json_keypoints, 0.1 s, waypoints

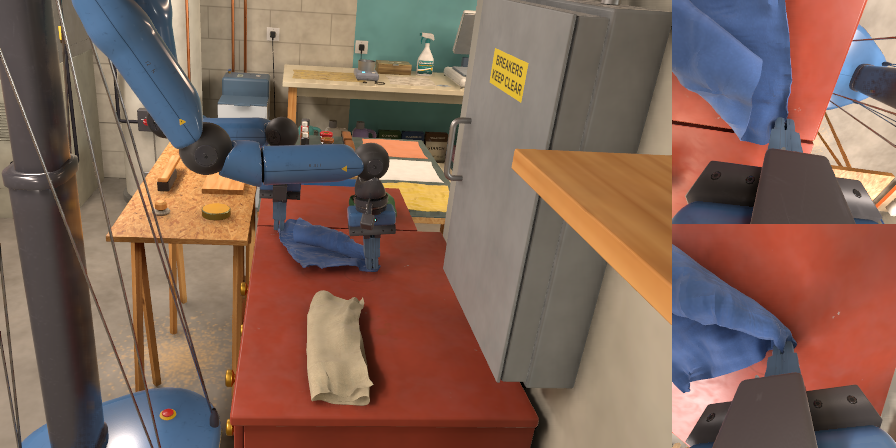R 598 -145 944, 10 0 -100, 100 0 10, 4. L 396 53 937, 0 0 -100, -100 1 0, 2. Base. Camera 418 -1292 1530, 8 91 -40, 100 -6 6
{"right": {"points": [586.3, -145.7, 1063.6, 586.1, -145.4, 943.0, 610.4, -145.5, 945.4]}, "left": {"points": [396.6, 53.1, 1057.0, 385.3, 53.6, 937.0, 407.0, 53.4, 936.9]}, "base": [0.0, 0.0, 0.000]}

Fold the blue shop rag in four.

{"right": {"points": [587.2, -145.6, 1062.9, 571.0, -145.3, 940.9, 625.7, -145.4, 946.0]}, "left": {"points": [397.1, 52.1, 1056.8, 386.7, 52.6, 936.8, 406.7, 52.4, 936.7]}}
